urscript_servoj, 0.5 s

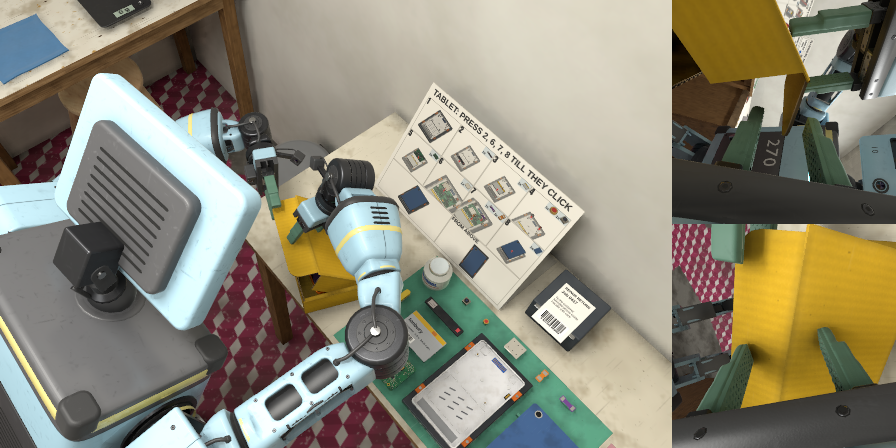R joints 126 12 -93 76 -59 85 -24, 494 23 159, -33 26 -91, 94 -1 -35, 62. L joints 82 40 -56 82 -30 81 7, 481 112 153, -41 -91 -2, 6 -5 100, 38. Torso joints 377. Base. Camera 146 -500 1261, 32 39 -86, 77 -64 0
servoj([2.1987, 0.2081, -1.6268, 1.3184, -1.0258, 1.4895, -0.4222]) # right
rq_move(112) # right
servoj([1.4270, 0.7004, -0.9847, 1.4379, -0.5207, 1.4153, 0.1280]) # left
rq_move(168) # left
set_torso([0.377])
set_base([0.000, 0.000, 0.0000])

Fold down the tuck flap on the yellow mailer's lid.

servoj([2.1979, 0.2077, -1.6271, 1.3174, -1.0261, 1.4894, -0.4231]) # right
servoj([1.4228, 0.6928, -0.9861, 1.4488, -0.5253, 1.3995, 0.1297]) # left
rq_move(255) # left
